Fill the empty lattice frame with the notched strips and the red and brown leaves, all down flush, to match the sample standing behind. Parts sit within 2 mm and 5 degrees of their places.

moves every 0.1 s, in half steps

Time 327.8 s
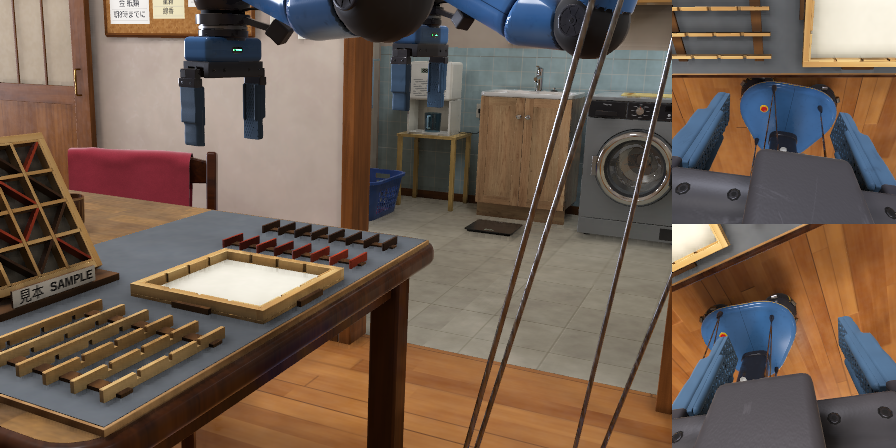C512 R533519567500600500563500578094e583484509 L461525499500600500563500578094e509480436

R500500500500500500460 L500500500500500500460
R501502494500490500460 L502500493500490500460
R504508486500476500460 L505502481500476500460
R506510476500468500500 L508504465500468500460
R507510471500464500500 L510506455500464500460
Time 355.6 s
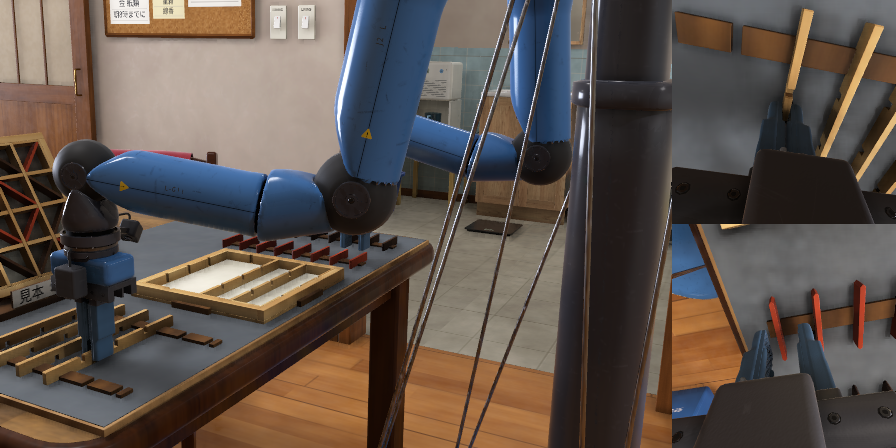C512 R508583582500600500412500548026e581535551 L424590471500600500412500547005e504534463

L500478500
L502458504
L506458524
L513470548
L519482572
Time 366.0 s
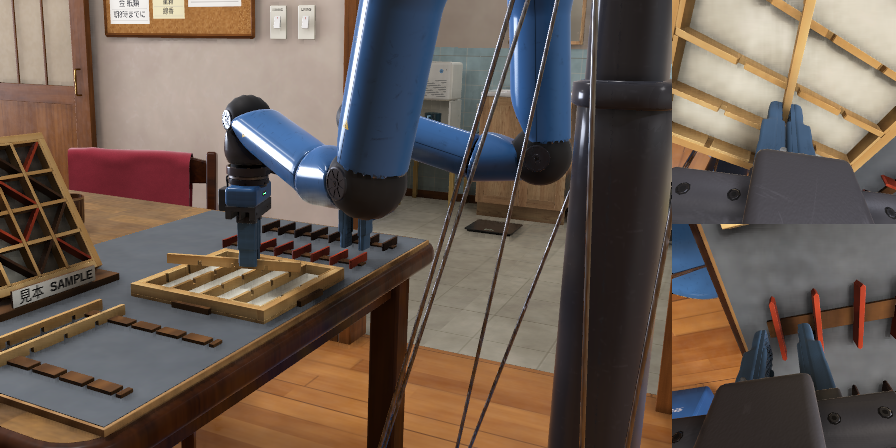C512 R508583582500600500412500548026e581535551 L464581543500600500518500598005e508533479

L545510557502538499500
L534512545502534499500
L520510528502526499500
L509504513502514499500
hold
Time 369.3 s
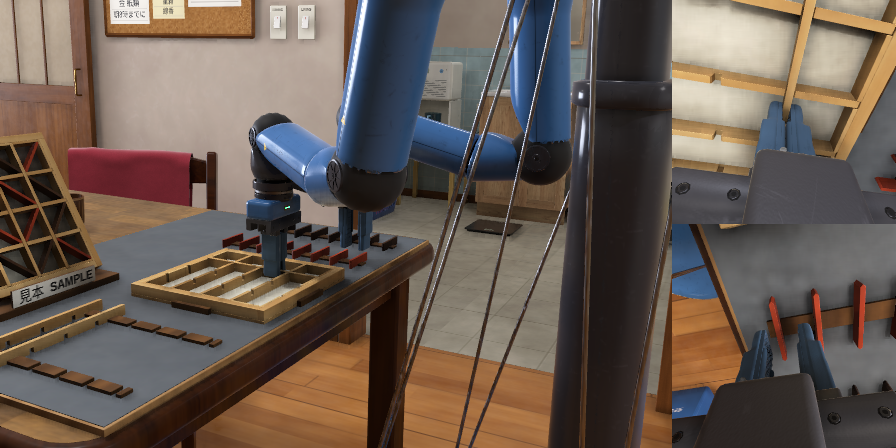C512 R508583582500600500412500548026e581535551 L473588555501600500548500588005e508532483

hold
L502502499501500502500
hold
L500502500501500502521
hold
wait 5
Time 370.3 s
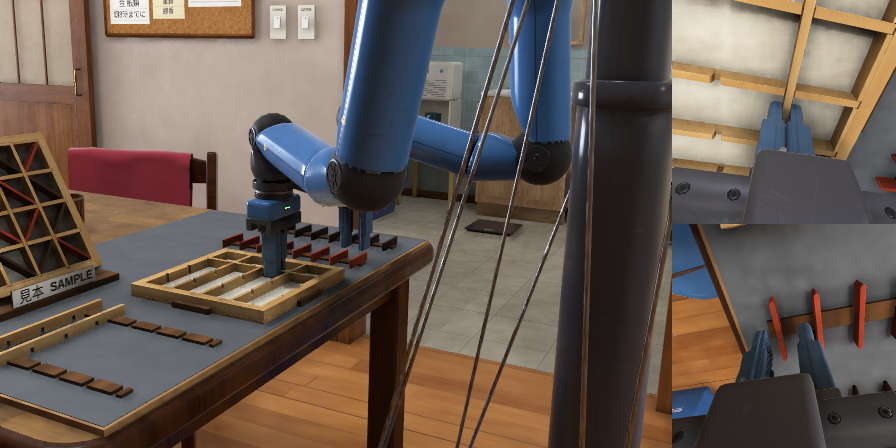C512 R508583582500600500412500548026e581535551 L473588555501600500547499588007e508532483

hold
hold
hold
hold
hold
L500476500
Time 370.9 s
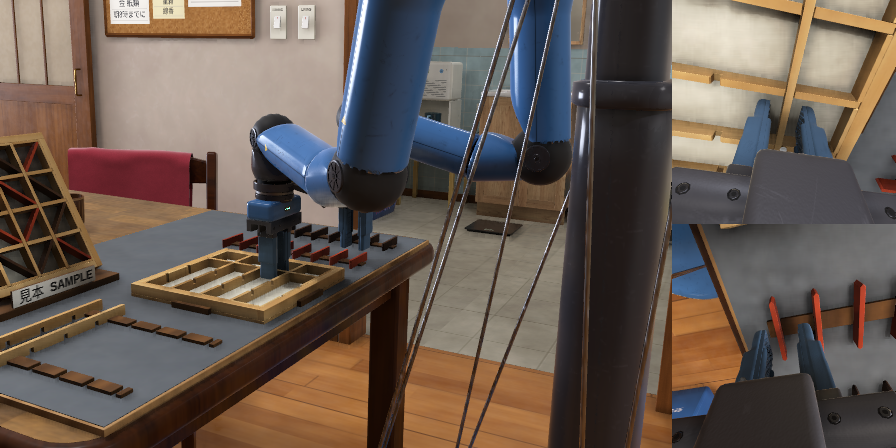C512 R508583582500600500412500548026e581535551 L473589555500600501548499588026e508532483

L498456496500498500500
L490462490500486500500
L478476480499474498500
L465488469499468498500
L458496461498466501500
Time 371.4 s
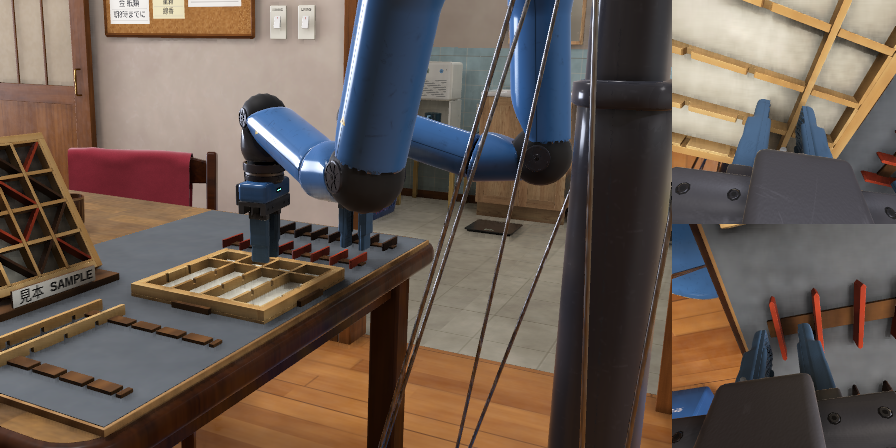C512 R508583582500600500412500548026e581535551 L469580551501600501532499595026e507532482

L454500459498466501500
L454500459500466500500
L454500459500464500500
L454500459500464500500
L454500459500466500500
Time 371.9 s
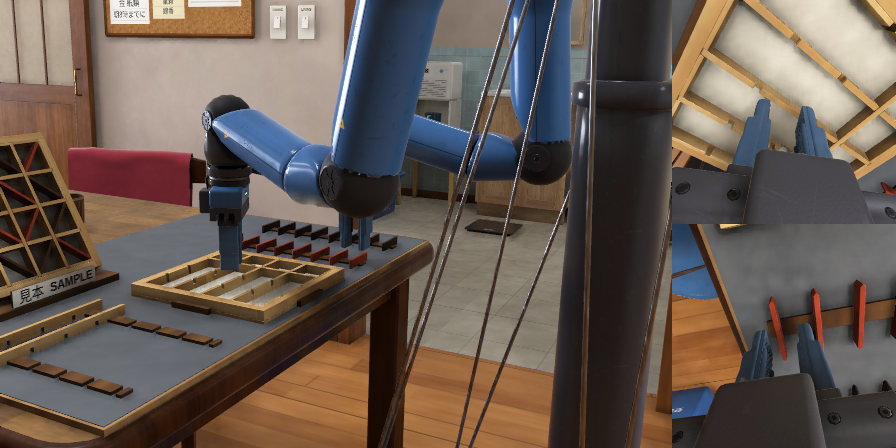C512 R508583582500600500412500548026e581535551 L456580539501600500498500600026e505533478

L455500461498466501500
L455500461498466501500
L454500459501466502500
L454500459501466502500
L454498459498466501500
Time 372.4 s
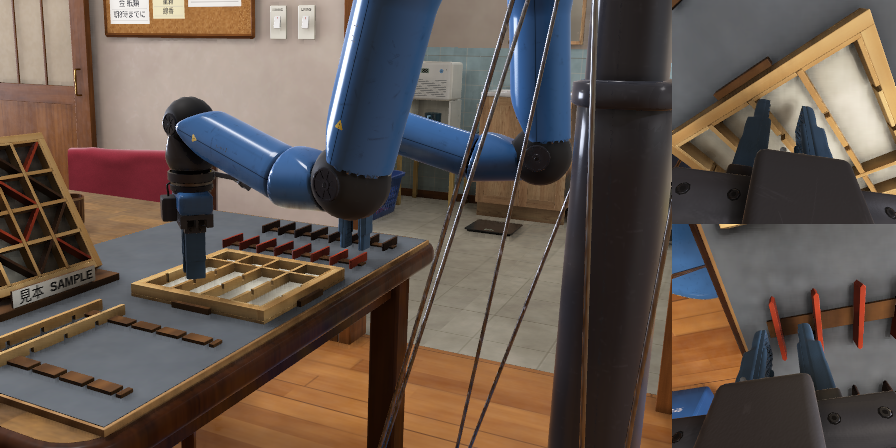C512 R508583582500600500412500548026e581535551 L443581528500600501466499594026e502533475

L453498460498466501500
L454500462500466500500
L455500461500464500500
L456500458500464500500
L454498459498466501500
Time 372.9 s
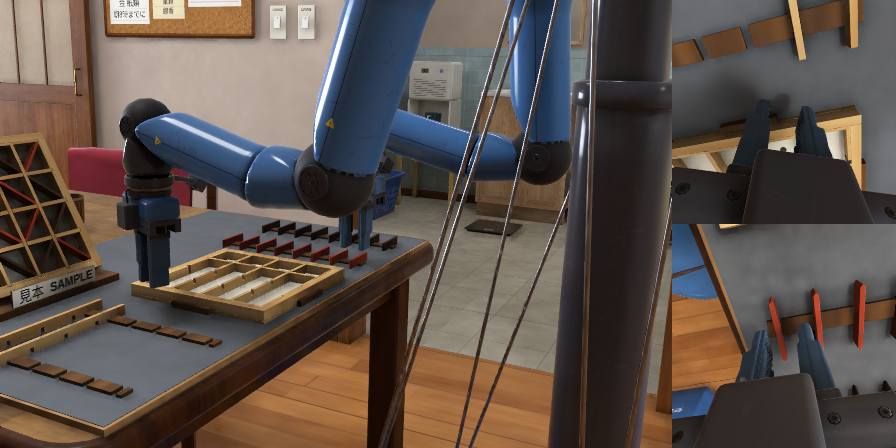C512 R508583582500600500412500548026e581535551 L430581517500600501436500577026e497532475

L455498461498466501500
L454500459500466500500
L455502461501466502500
L467506470500470500500
L480508481500476500500
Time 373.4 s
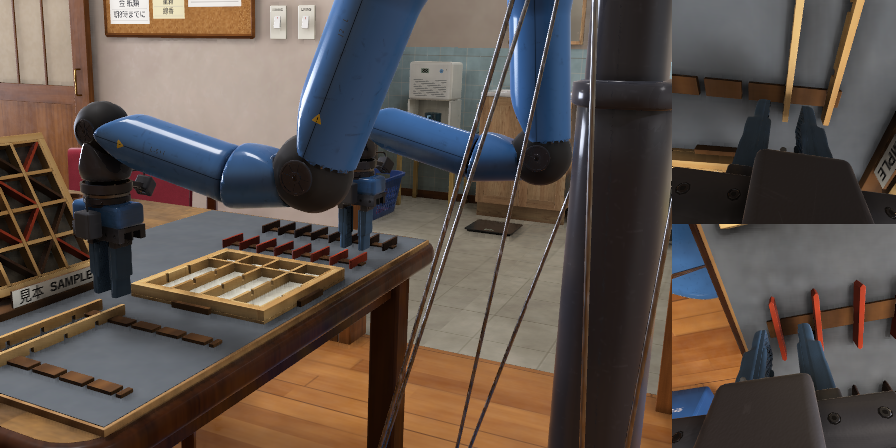C512 R508583582500600500412500548026e581535551 L419581507500600501416500555026e491530474

L489504492498486501500
L496502497498496501500
hold
hold
L488510475
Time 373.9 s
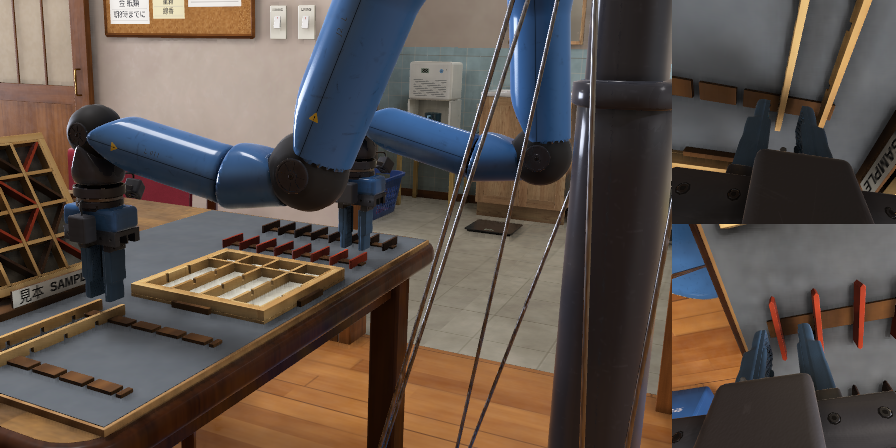C512 R508583582500600500412500548026e581535551 L417582505500600500412500547026e490530474

L475522450
L474526448
L480526459
L489520476
L496512493
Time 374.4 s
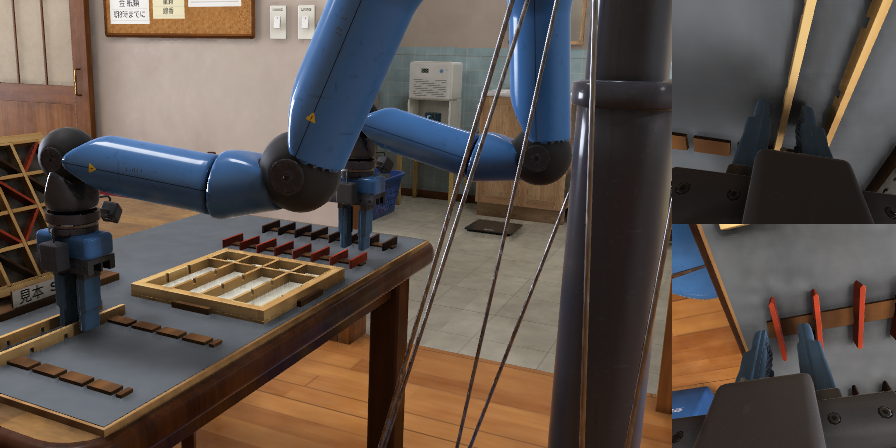C512 R508583582500600500412500548026e581535551 L411589494500600500412500547026e488530471

L500506500
hold
hold
L500500500500500500474
hold
hold
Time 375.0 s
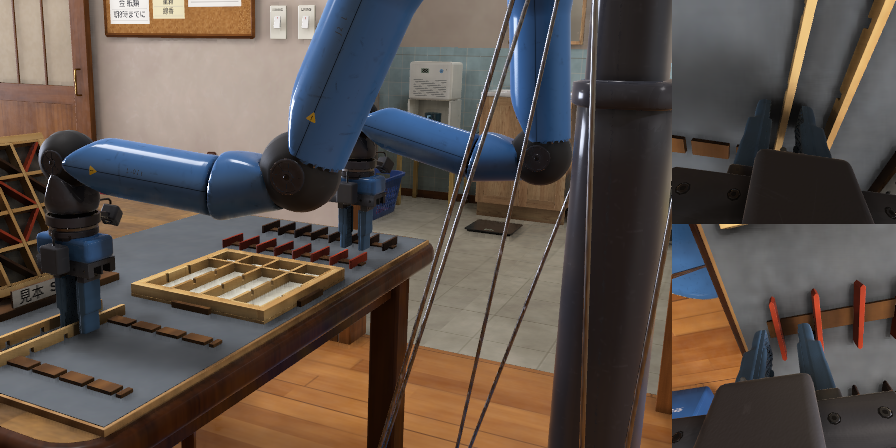C512 R508583582500600500412500548026e581535551 L411590494500600500412500547018e488530471

hold
hold
hold
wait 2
L500478500
L503458501500502500500
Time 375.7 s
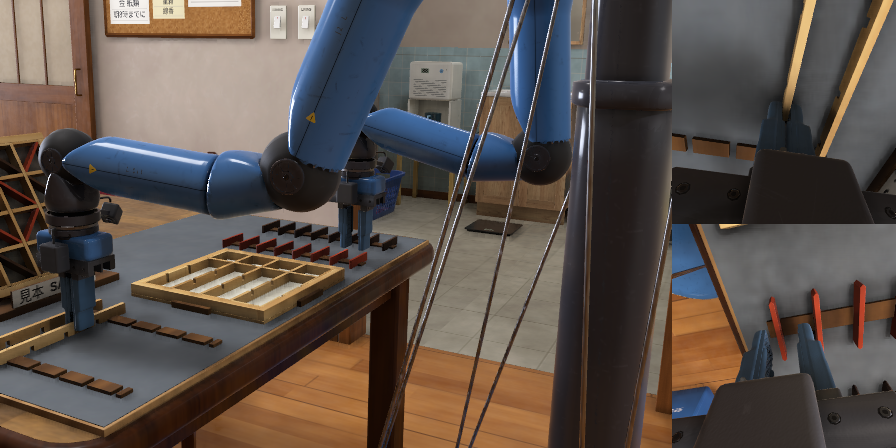C512 R508583582500600500412500548026e581535551 L411589494500600500412500547005e488530471

L513458511500514500500
L526468522500528500500
L536482533500536500500
L545494539500538500500
L549500544500538500500
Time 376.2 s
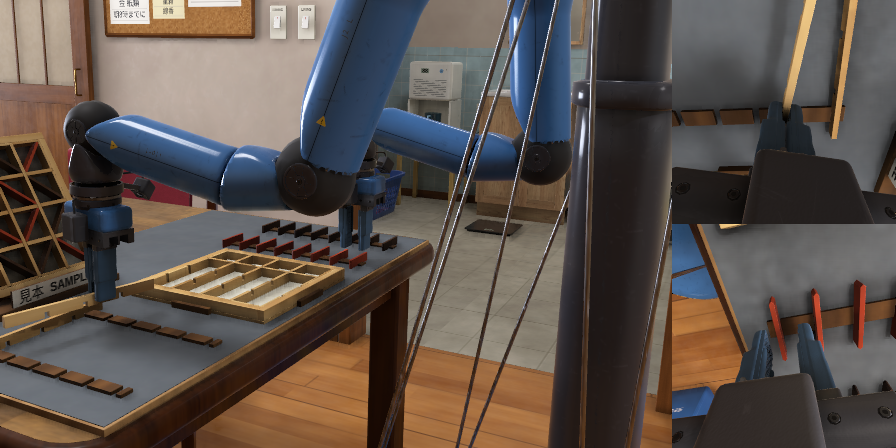C512 R508583582500600500412500548026e581535551 L419580501499600500427499568005e493531471

L551500543499538498500
L551500543499538498500
L549500544502538499500
L549500544502536499500
L549500544500536500500
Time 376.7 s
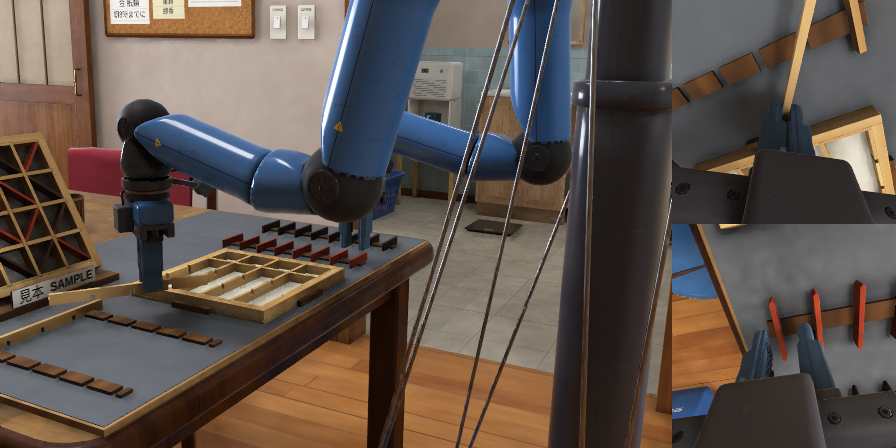C512 R508583582500600500412500548026e581535551 L432580512500600500454500589005e501533472

L549500544500538500500
L549500544502538499500
L549500544502538499500
L551500543500538500500
L551500543500536500500
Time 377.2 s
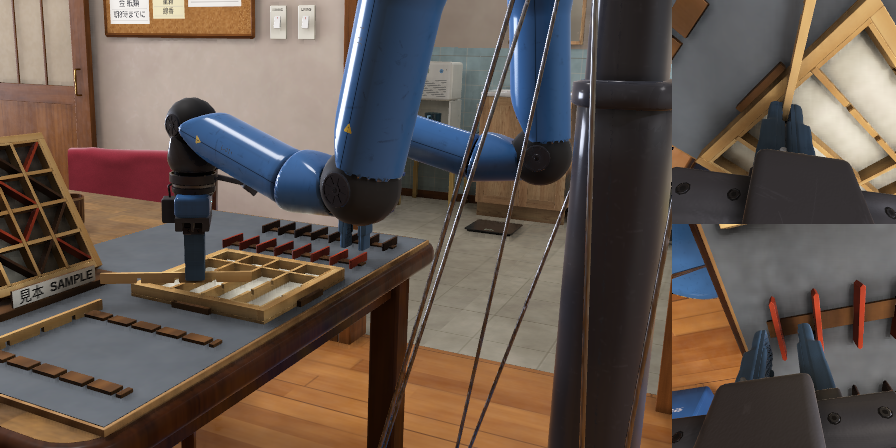C512 R508583582500600500412500548026e581535551 L447581525499600500493500600005e506534473

L549498544499536498500
L549498544499538498500
L549500544502538499500
L549506544502538499500
L548510542500536500500
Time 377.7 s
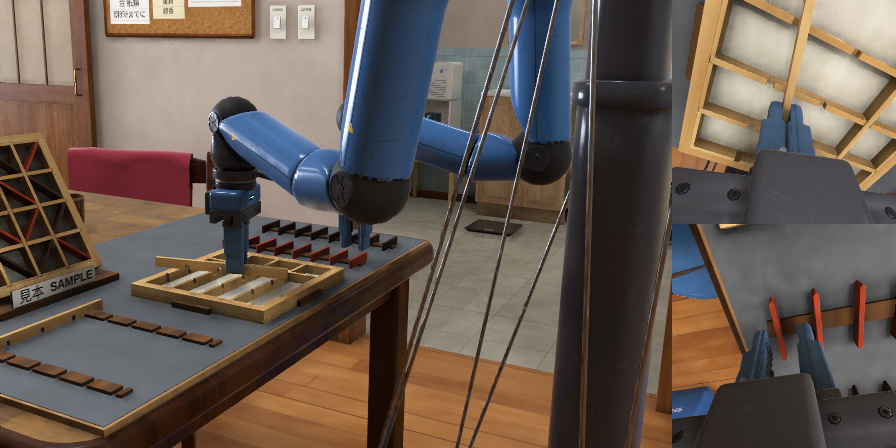C512 R508583582500600500412500548026e581535551 L461581538500600500529500596005e509534475

L536510533500532500500
L522510520502528499500
L509506509502516499500
hold
L500500500
